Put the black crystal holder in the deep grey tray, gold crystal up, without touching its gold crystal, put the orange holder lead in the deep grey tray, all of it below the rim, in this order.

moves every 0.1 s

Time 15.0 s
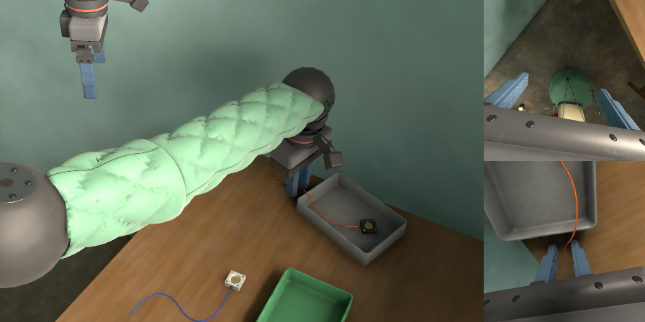C544 R527684421500600500428500431011e443598329 L435641450492599494507495400110e359621543

hold
R498498499500501500500
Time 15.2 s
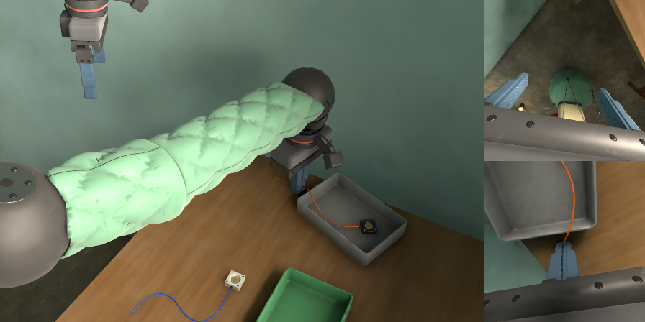C544 R527684421500600500428500431000e443597329 L435641450492599494508495400110e359621543

R499496499500503500500
R499494499501507500500
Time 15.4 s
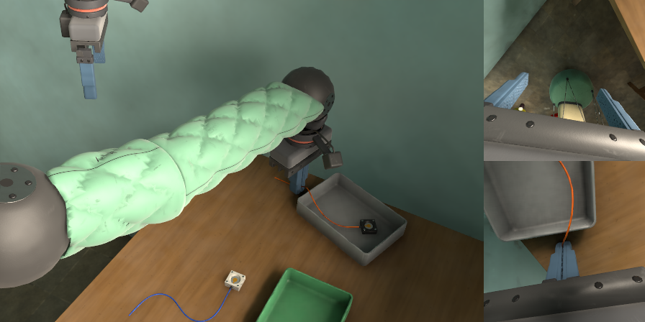C544 R527683421500600500427500431000e443597329 L435641450492599494507495400110e359621543

R499490498501514500500
R499486498500521500500
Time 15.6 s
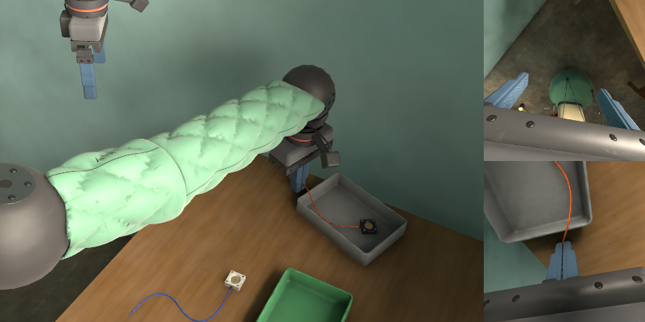C544 R527682421500600501423500436000e443597328 L435641450492599494507495400110e359621543

R500481498500528500500
R500478498500534500500
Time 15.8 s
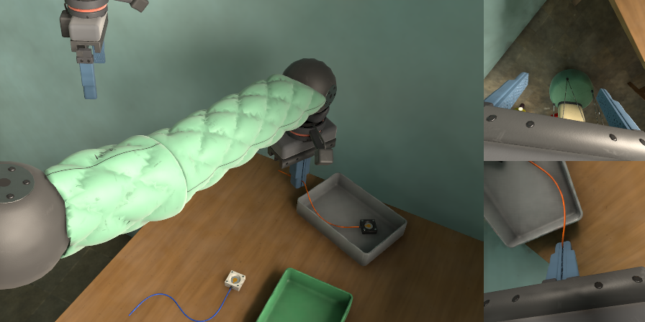C544 R527678421500600500411500455000e444595327 L435641450492599494507495400110e359621543

R503478496500540500500
R505482495500542500500
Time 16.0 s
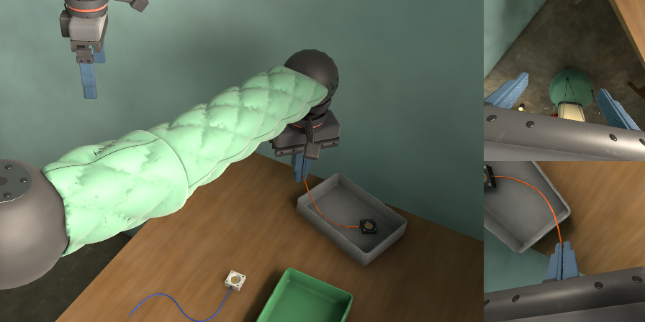C544 R527675420500600500403500475000e444593326 L435641450492599494507495400110e359621543

R507489493500542500500
R508494492500542500500
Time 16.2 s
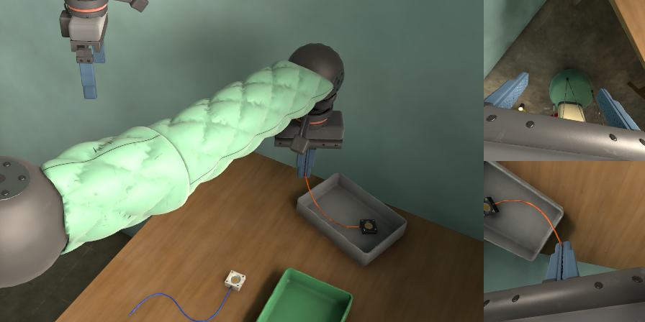C544 R529672419500600500400500505000e444593326 L435641450492599494507495400110e359621543

R510498491500542500500
R510499491500542500500
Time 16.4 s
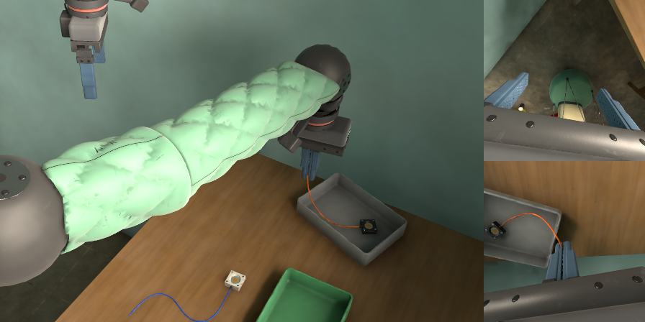C544 R532671417500600500409500542000e444593327 L435641450492599494507495400110e359621543

R511499491500542500500
R511498491500542500500
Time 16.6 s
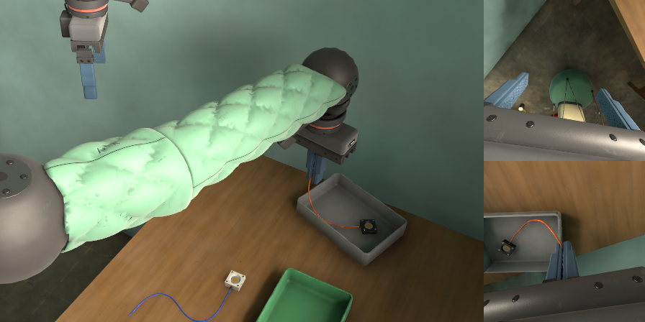C544 R534672416500600500427500568000e444593328 L435641450492599494507495400110e359621543

R511499490500542499500
R509500491500542499500
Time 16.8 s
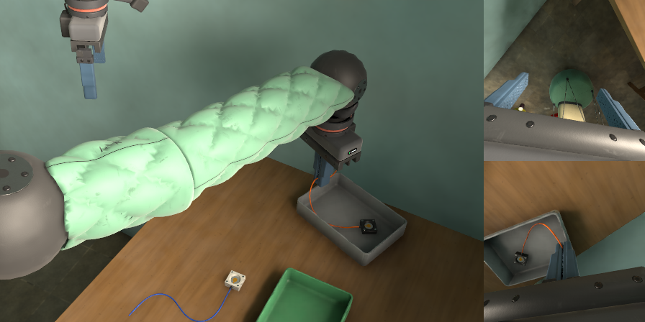C544 R537672414500600500451500587000e444593329 L435641450492599494507495400110e359621543

R508502492500542500500
R507505493500543500500
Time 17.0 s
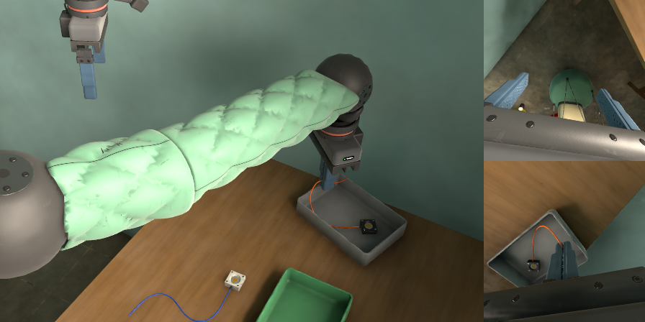C544 R539673412500600500480500598000e444594330 L435641450492599494507495400110e359621543

R504511495500541500500
R502515497500538500500
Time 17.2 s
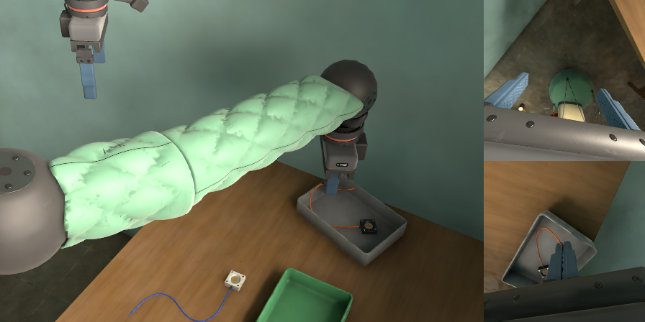C544 R540674412500600500502500600000e443595331 L435641450492599494507495400110e359621543

R500516498500532500500
R498513498500525499500
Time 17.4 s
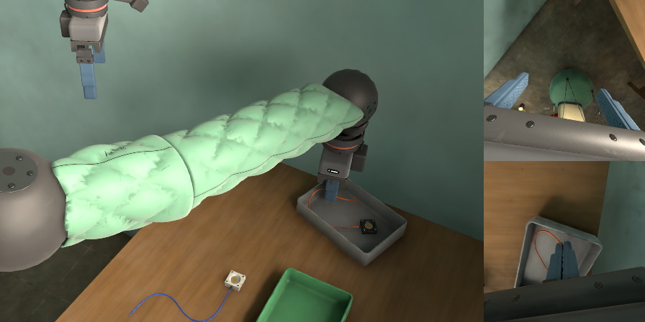C544 R541678411499600500529500596000e443597333 L435641450492599494508495400110e359621543

R498508498500517499500
R498503499500510500500
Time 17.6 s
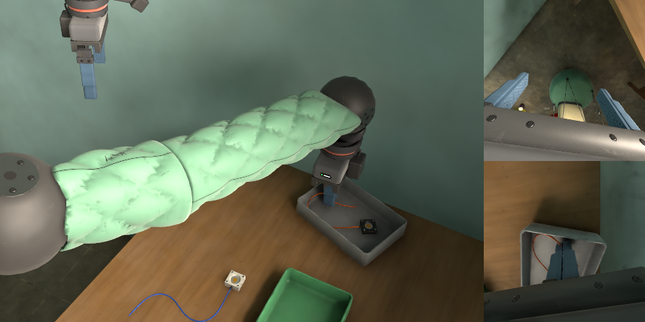C544 R541681411500600500546500589000e442598333 L435641450492599494507495400110e359621543

R498501499500505500500
R498499499
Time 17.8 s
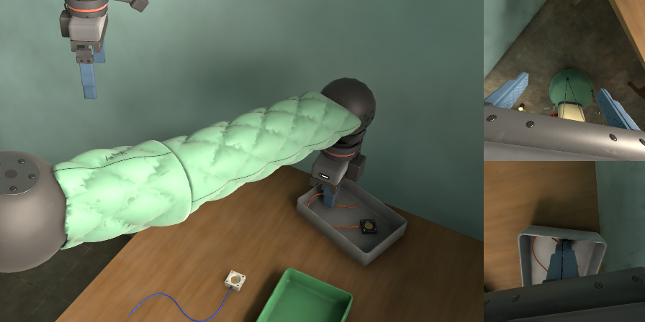C544 R541682411500600500550500587000e442599334 L435641450492599494507495400110e359621543

hold
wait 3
R498498499500500500528
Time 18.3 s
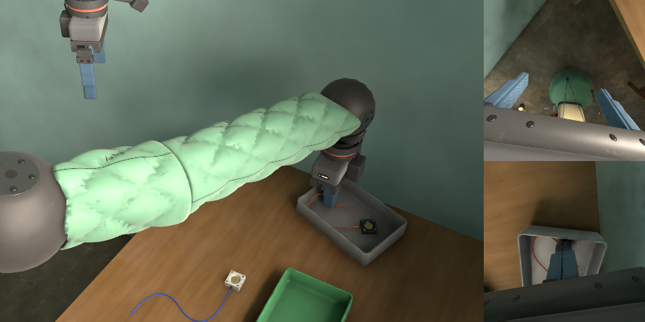C544 R541682411500600500550500587000e442599334 L435641450492599494507495400110e359621543

hold
hold
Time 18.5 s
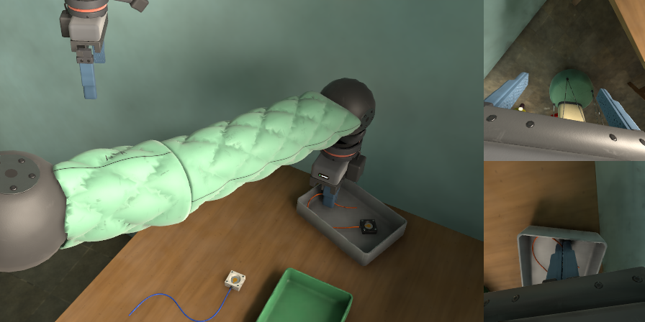C544 R541682411500600500550500587000e442599335 L435641450492599494507495400110e359621543

hold
hold
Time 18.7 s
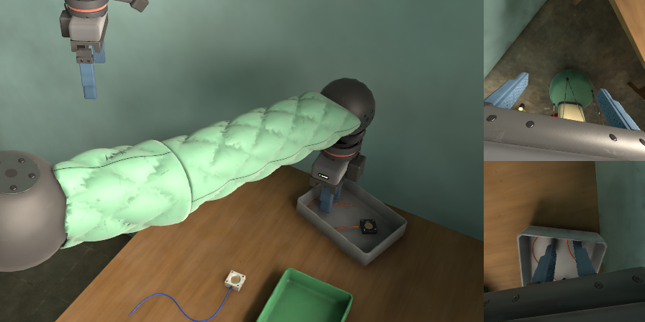C544 R541682411500600500550500587028e442599334 L435641450492599494507495400110e359621543

hold
R498495499
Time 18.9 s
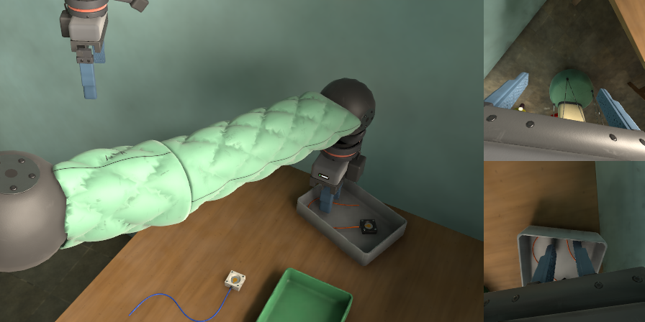C544 R541682411500600500550500587028e442599334 L435641450492599494507495400110e359621543

R498490499
R498480499
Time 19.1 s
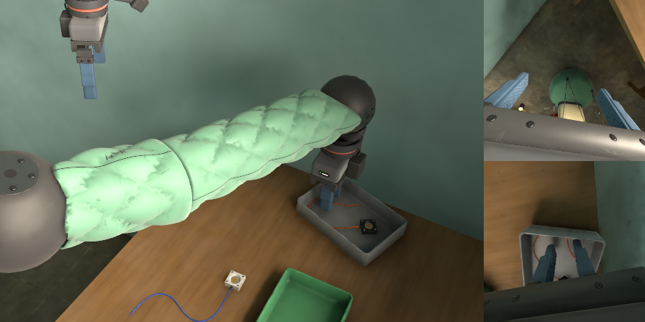C544 R541680411500600500550500587028e442598334 L435641450492599494507495400110e359621543

R498469498
R499458498
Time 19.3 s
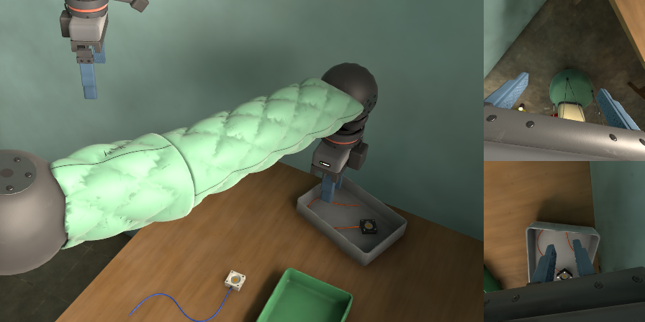C544 R541673411500600500550500587028e443595331 L435641450492599494507495400110e359621543

R499450498
R499450499
